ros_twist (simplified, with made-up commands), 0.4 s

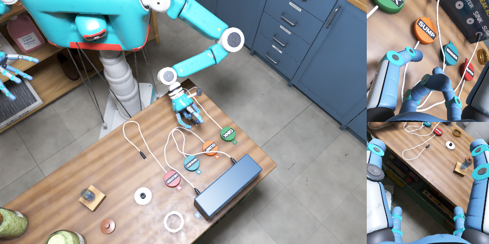R 387 -142 328, 24 81 -54, 78 -49 -39, 126, tips 0 -73 123, 72 0 123, 0 72 123, -72 0 123. L 393 427 84, 63 52 -58, 42 40 82, 66, tips 0 97 106, 18 0 123, 0 17 79, -19 0 123. Base. Camera 885 437 1086, -44 -4 -90, -8 100 -1

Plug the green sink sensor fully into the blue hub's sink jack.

right_twist: {linear: {x: -0.001, y: 0.000, z: 0.000}, angular: {x: 0.00, y: 0.00, z: 0.00}}
right_gripper: {position: 0.126}
right_thumb: {thumb_x: 0.000, thumb_y: 0.000, thumb_z: 0.000}
right_index: {index_x: 0.000, index_y: 0.000, index_z: 0.000}
right_middle: {middle_x: 0.000, middle_y: 0.000, middle_z: 0.000}
right_ring: {ring_x: 0.000, ring_y: 0.000, ring_z: 0.000}
left_twist: {linear: {x: -0.148, y: -0.002, z: -0.088}, angular: {x: 0.02, y: -0.01, z: -0.01}}
left_gripper: {position: 0.066}
left_thumb: {thumb_x: 0.000, thumb_y: 0.000, thumb_z: 0.000}
left_index: {index_x: 0.000, index_y: 0.000, index_z: 0.000}
left_middle: {middle_x: 0.000, middle_y: 0.000, middle_z: 0.000}
left_ring: {ring_x: 0.000, ring_y: 0.000, ring_z: 0.000}
cmd_vel: {linear: {x: 0.000, y: 0.000}, angular: {z: 0.000}}
